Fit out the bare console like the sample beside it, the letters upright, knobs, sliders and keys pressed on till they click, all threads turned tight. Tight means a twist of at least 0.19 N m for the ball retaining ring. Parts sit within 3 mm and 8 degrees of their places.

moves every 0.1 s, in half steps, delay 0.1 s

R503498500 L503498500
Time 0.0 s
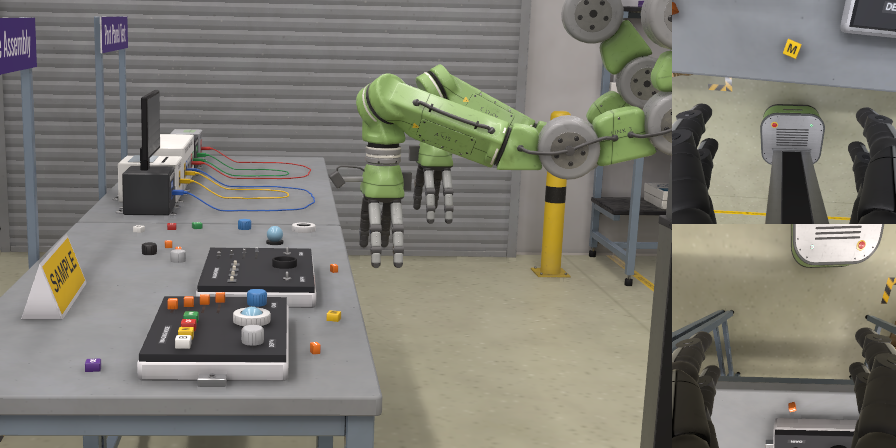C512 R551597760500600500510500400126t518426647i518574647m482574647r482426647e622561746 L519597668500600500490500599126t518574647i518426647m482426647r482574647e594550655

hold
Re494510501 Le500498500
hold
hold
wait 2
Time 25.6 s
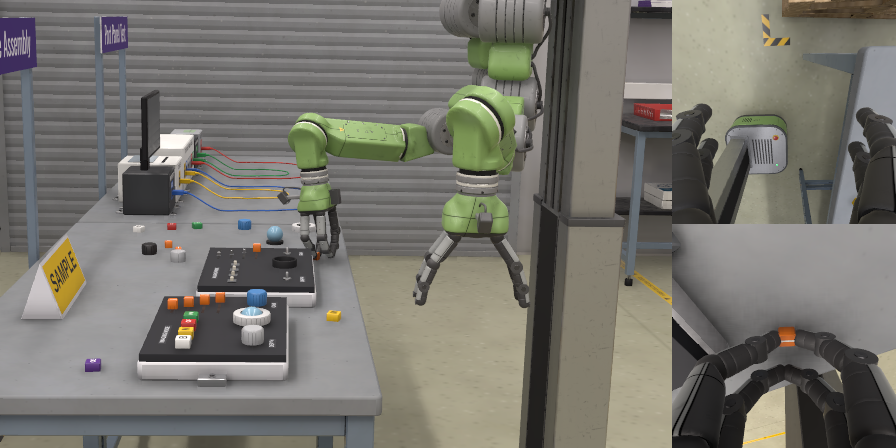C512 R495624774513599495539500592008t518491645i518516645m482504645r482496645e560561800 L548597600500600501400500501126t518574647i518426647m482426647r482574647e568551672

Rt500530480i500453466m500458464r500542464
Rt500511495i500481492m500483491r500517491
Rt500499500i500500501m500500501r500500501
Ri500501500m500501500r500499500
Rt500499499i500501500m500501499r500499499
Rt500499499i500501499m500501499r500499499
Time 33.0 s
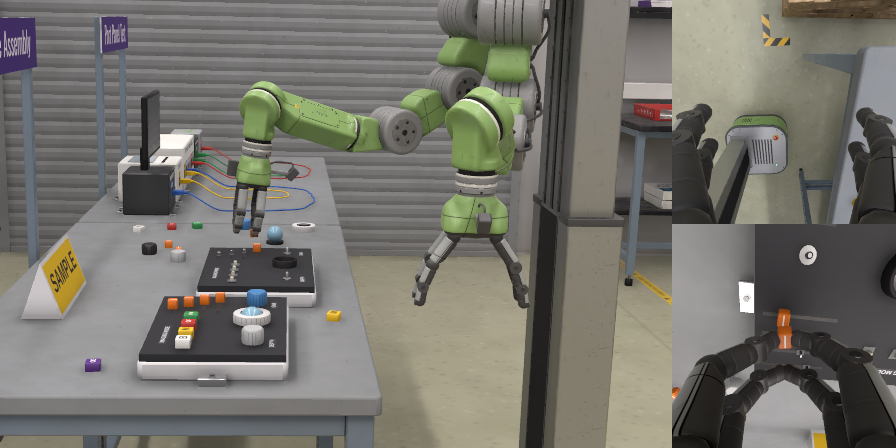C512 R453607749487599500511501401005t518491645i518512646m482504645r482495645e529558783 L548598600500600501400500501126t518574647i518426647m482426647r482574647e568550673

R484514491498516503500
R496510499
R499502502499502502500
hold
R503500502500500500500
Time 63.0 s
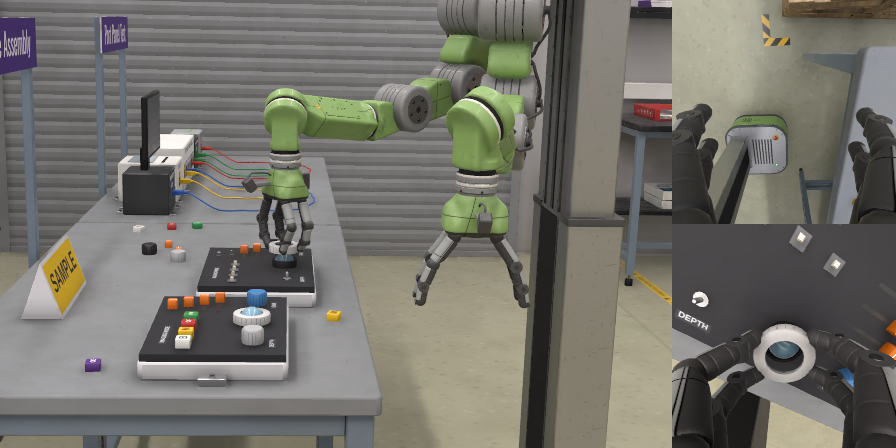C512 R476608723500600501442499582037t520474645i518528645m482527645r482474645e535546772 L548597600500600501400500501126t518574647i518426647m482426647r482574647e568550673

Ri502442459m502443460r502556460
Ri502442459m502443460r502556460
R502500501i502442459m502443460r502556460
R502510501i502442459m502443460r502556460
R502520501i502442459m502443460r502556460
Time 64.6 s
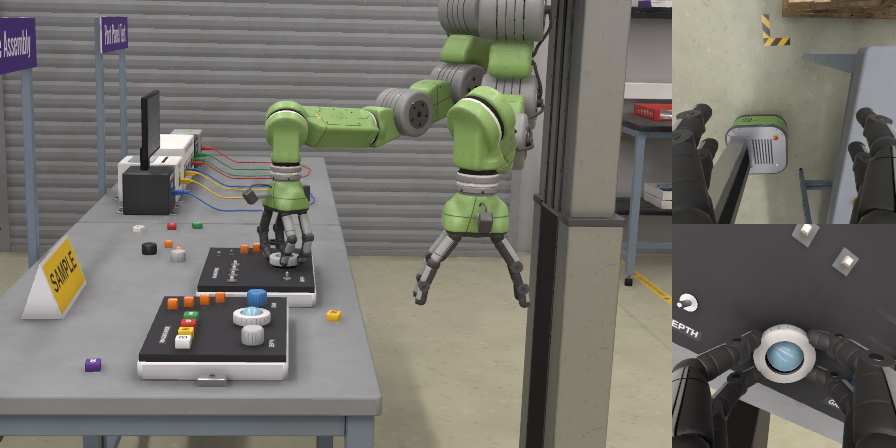C512 R476614723500600500442500582037t519475645i518527645m482527645r482474645e535548773 L548597600500600501400500501126t518574647i518426647m482426647r482574647e568550673

R502506501500518500500i503443459m503443460r503556460
R502506501500536500500i503443459m503443460r503556460
R502506501502558501500i503443459m503443460r503556460
R502506501502576501500i503443459m503443460r503556460
R502506501500592500500i503443459m503443460r503556460
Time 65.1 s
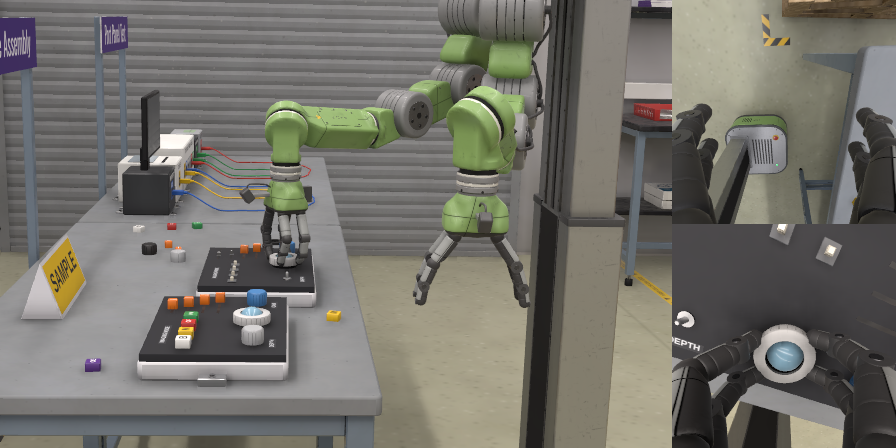C512 R476614723499600500470500595037t519475645i518528645m482528645r482474645e535550773 L548597600500600501400500501126t518574647i518426647m482426647r482574647e568550673

R502504501500604500500i503443458m503442459r503556460
R503504502500608500500i503443459m503442460r503556461
R503504502500610500500i503443458m503443459r503556460
R503504502500610500500i503443458m503443459r503556460
R503504502500610500500i503443458m503443459r503556460
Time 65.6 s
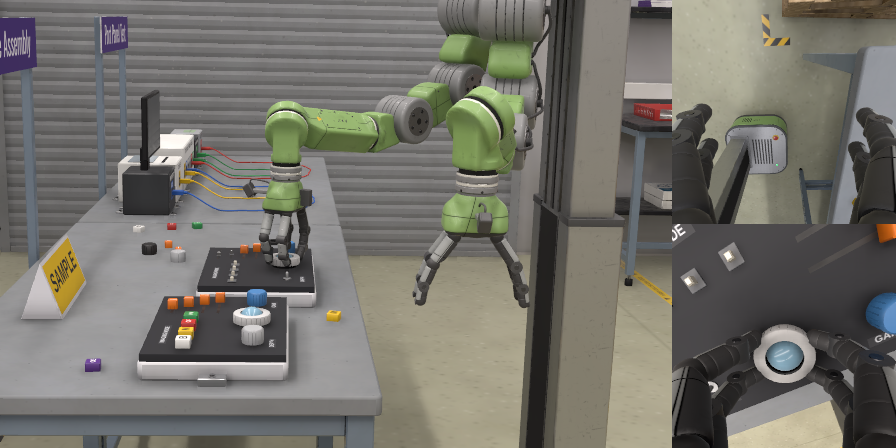C512 R476614723499600500557500582037t519475645i518528645m482527645r482474645e535553773 L548597600500600501400500501126t518574647i518426647m482426647r482574647e568550673

R503504502500608500500i503443459m503443460r503556460
R503504502498608499500i503443459m503443460r503556460
R503504502498610499500i503443459m503443460r503556460
R504504501500610500500i503443459m503443460r503556460
R504504501501610498500i503443458m503443459r503556460
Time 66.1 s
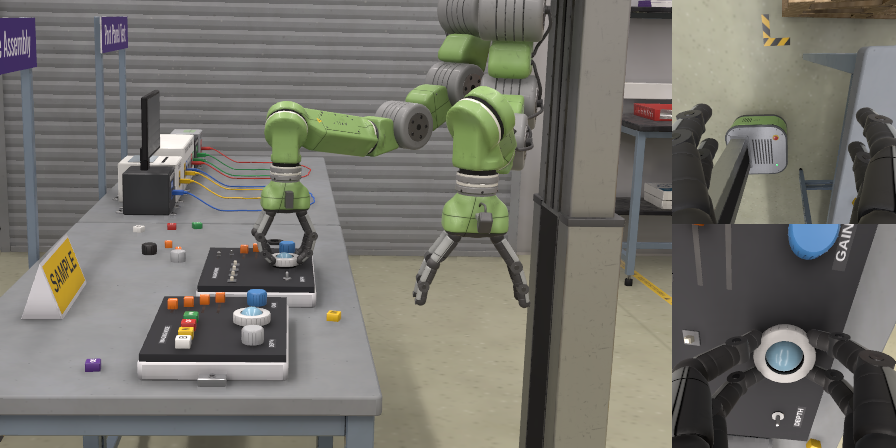C512 R476614723499600500600501500037t519474645i518527645m482527645r482474645e535556773 L548597600500600501400500501126t518574647i518426647m482426647r482574647e568550673

R503504500500610500500i503443459m503443460r503556460
R503504500498608499500i503443459m503443460r503556460
R503502500498608499500i503443459m503443460r503556460
R503502500500610500500i503443459m503443460r503556460
R503502500500610500500i503443458m503443459r503556460
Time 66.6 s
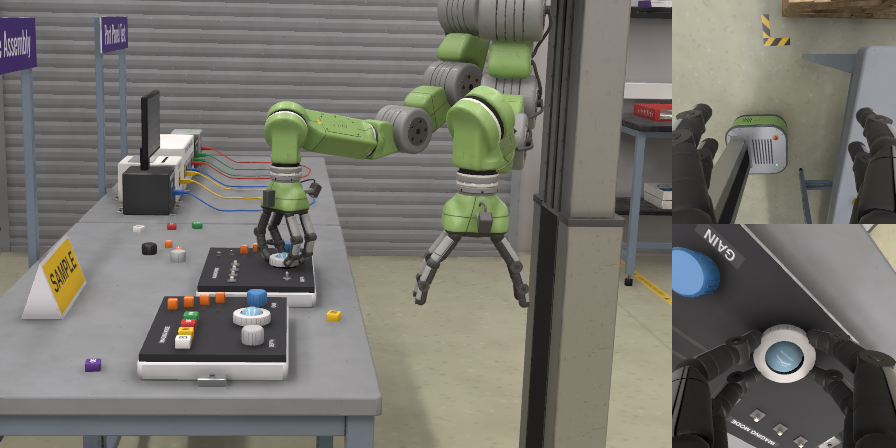C512 R476614723500600500558500418037t519474645i518527645m482527645r482474645e535558772 L548597600500600501400500501126t518574647i518426647m482426647r482574647e568550673

R503502500500608500500i503443458m503443459r503556460
R503502500498608499500i503443459m504443460r504556460
R503502500497610500500i503443459m504443460r504556460
R503502500499610502500i503443459m504443460r504556460
R503502500500608500500i504443458m504443459r504556460
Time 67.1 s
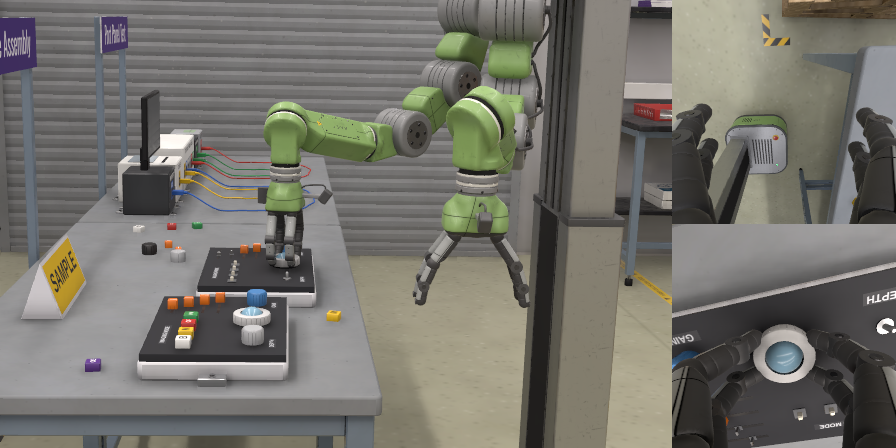C512 R476615723500600500466500406037t519474645i518527645m482527645r482474645e535560772 L548597600500600501400500501126t518574647i518426647m482426647r482574647e568550673

R502502501500606500500i504443458m504443459r504556460
R502502501497592500500i504443459m504443460r504556460
R502502501499572502500i504443459m504443460r504556460
R502502501500542500500i504443458m504443459r504556460
Ri504443458m504443459r504556460
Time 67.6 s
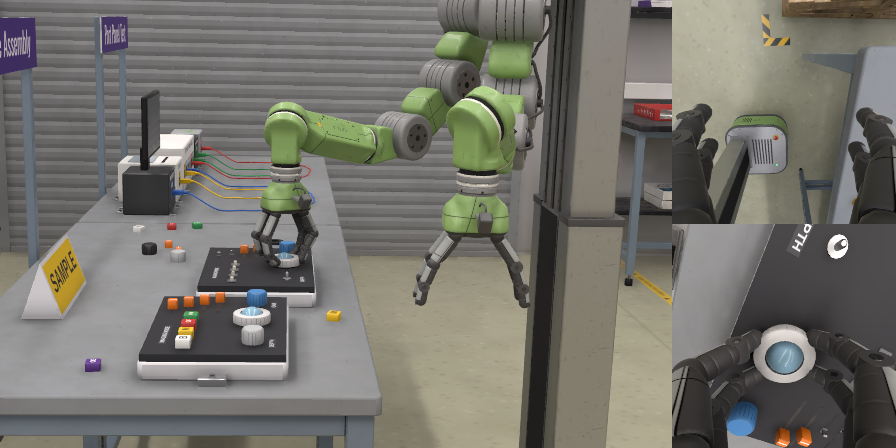C512 R476615723500600500410500457037t519474645i518527645m482527645r482474645e535560772 L548597600500600501400500501126t518574647i518426647m482426647r482574647e568550673

Ri504443458m504443459r504556460
Ri504443458m504443459r504556460
R502500501t499534484i502452473m502452474r502547474
R502498501499496502500t499512496i502481495m502481495r502518495
R502496501499490502500t500499500i500500501m500500501r500500501
R502498501500488500500t499499500i500501500m500501500r500499500
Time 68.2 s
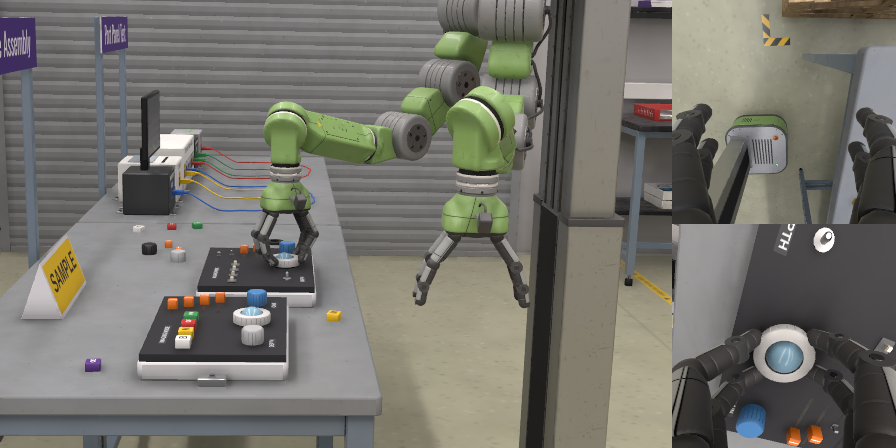C512 R476614723500600500410500457040t520473645i518529646m482528646r482472646e535561772 L548597600500600501400500501126t518574647i518426647m482426647r482574647e568550673

R502498501500486500500t499499500i500501500m500501500
R502498501500482500500t499499499i500501499m500501499r500500499
R502498501500476500500t500495500i500504500m500505500r500496500
R502498501500460500500t499493501i500507500m500507500r500493500
R502498501500444500500t499493501i500505500r500493500
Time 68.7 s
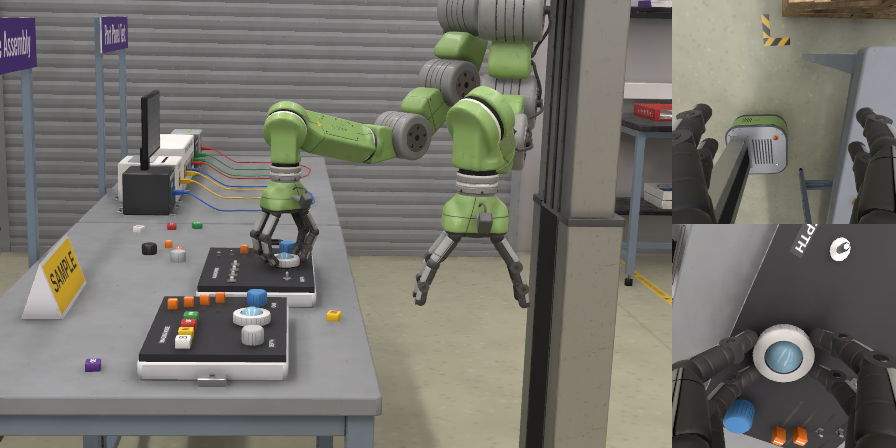C512 R476614723500600500421500439051t519467646i518534646m482534646r482467646e535560772 L548597600500600501400500501126t518574647i518426647m482426647r482574647e568550673

R503500502500426500500t499497501r500496501
R503500502500414500500i500501501m500501501r500499501
R502498504500408500500
R502498504500406500500
R500498503500406500500
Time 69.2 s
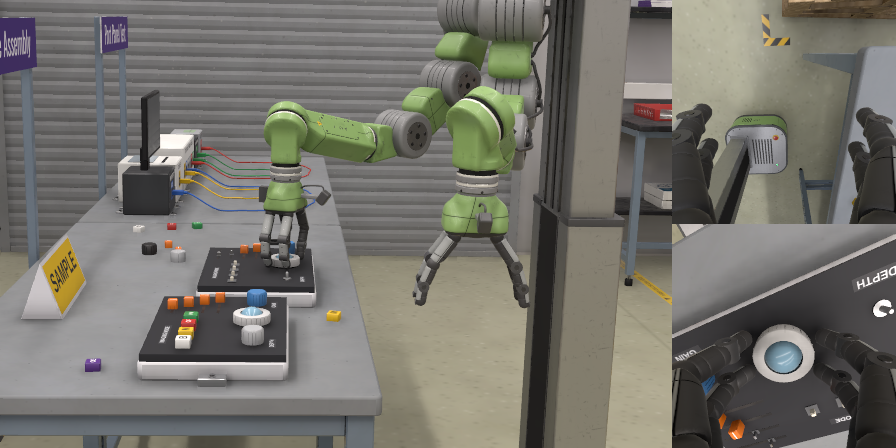C512 R476614723500600500483500401057t518463647i518537647m482537647r482463647e535559772 L548597600500600501400500501126t518574647i518426647m482426647r482574647e568550673

R502500501500406500500
R502498501500406500500
R503498502500408500500
R502498501500420500500
R503500502500440500500
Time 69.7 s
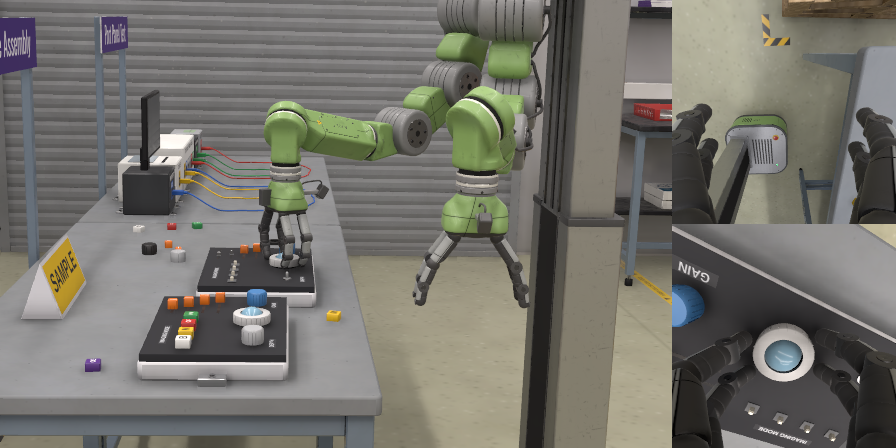C512 R476614723500600500559500420057t518463647i518537647m482537647r482463647e535558772 L548597600500600501400500501126t518574647i518426647m482426647r482574647e568550673

R502498501500466500500
hold
hold
R502498504500500500500
hold
hold
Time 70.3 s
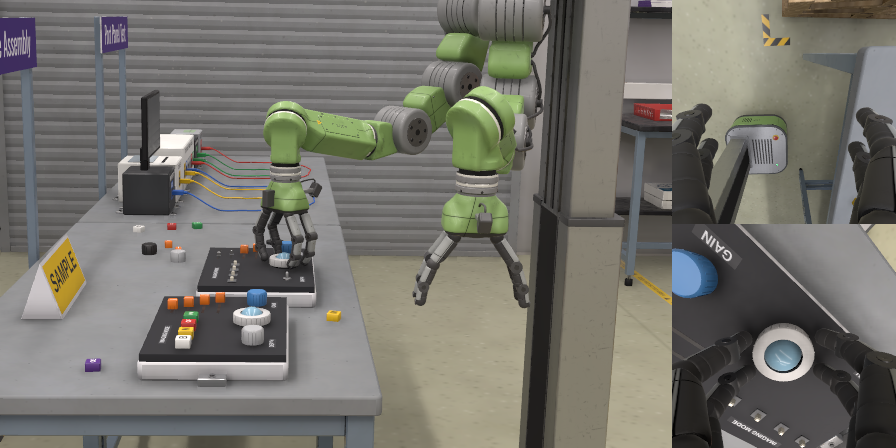C512 R476614723500600500571500430057t518463647i518537647m482537647r482463647e535557772 L548597600500600501400500501126t518574647i518426647m482426647r482574647e568550673

R502500501499504502500t500503500i500497500m500497500r500503500
R502500501499508502500t500505500i500495500m500495500r500505500
R503498502500510500500t500505500i500495500m500495500r500505500
R503498502500510500500t500505500i500494500m500495500r500505500
R502498501500512500500t500505500i500494500m500494500r500505500
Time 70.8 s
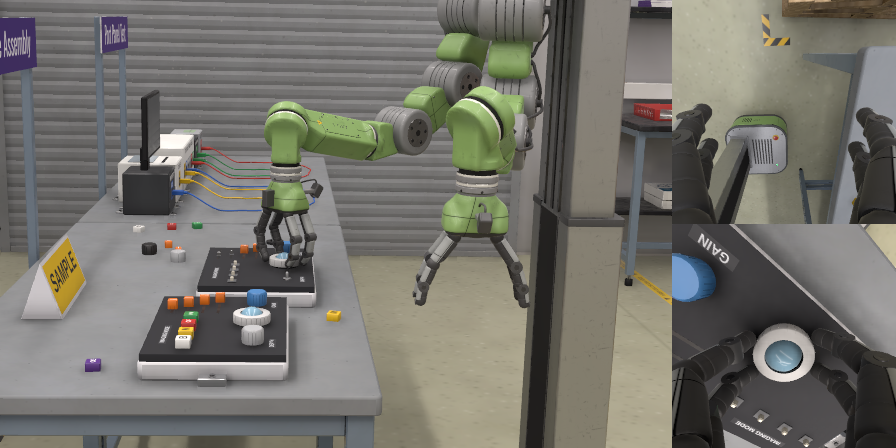C512 R476614723500600500567500426048t518468647i518532647m482532647r482468647e535558773 L548597600500600501400500501126t518574647i518426647m482426647r482574647e568550673

R502500501500518500500t500501500i500494500m500494500r500505500
R502500501500544500500t500502499i500497499m500498499r500502499
R503500502500570500500t500512496i500483495m500484495r500516495
R500498503500584500500t500523493i500469489m500470489r500531489
R500498503500588500500t500529489i500461482m500461483r500540483
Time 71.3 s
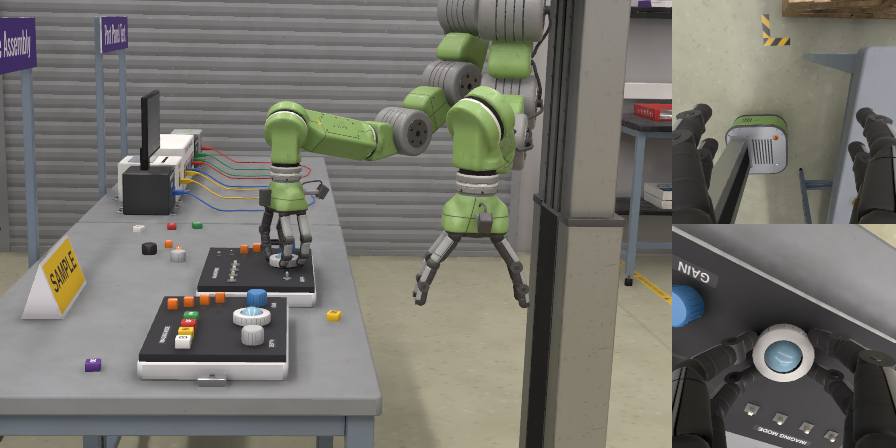C512 R476615723500600500535500406042t518470646i518529647m482529646r482471646e535559772 L548597600500600501400500501126t518574647i518426647m482426647r482574647e568550673

R503496502499588502500
R503496502499586502500i500461482
R502496501499578502500r500537484
R502496501500570500500
R502496501500554500500
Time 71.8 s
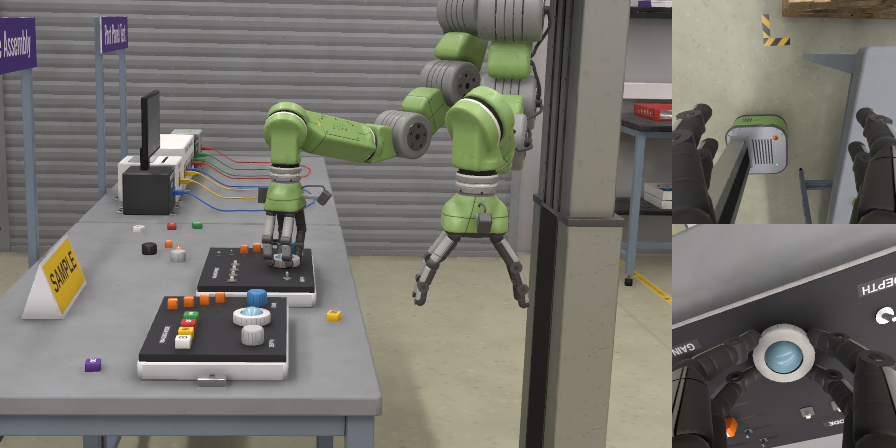C512 R476615723500600500463500407040t519472646i518528646m482528646r482472646e535560772 L548597600500600501400500501126t518574647i518426647m482426647r482574647e568550673

R502496501498542499500
R503496502499536502500
R504496501499534502500
R502496501500534500500
R502496501500536500500
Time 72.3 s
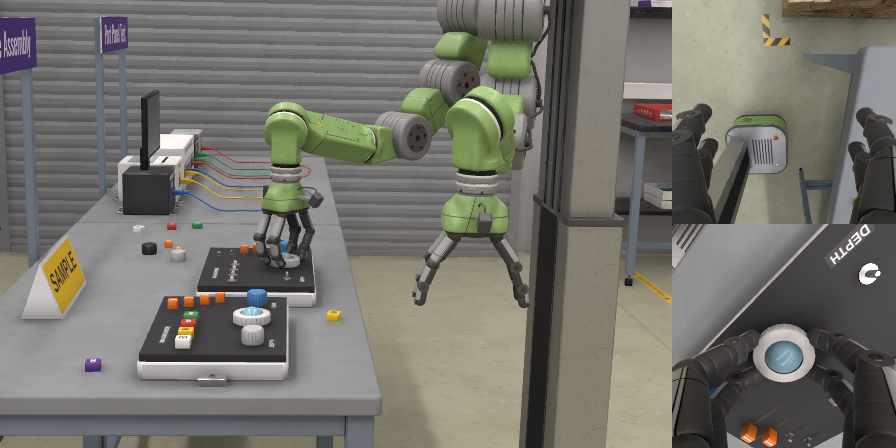C512 R476615723500600500433500426039t519472646i518528646m482528646r482472646e535560772 L548597600500600501400500501126t518574647i518426647m482426647r482574647e568550673

R502496501500536500500
R502496501499536502500
R500496503499538502500
R500496503500538500500i500464484
R502498501500490500500
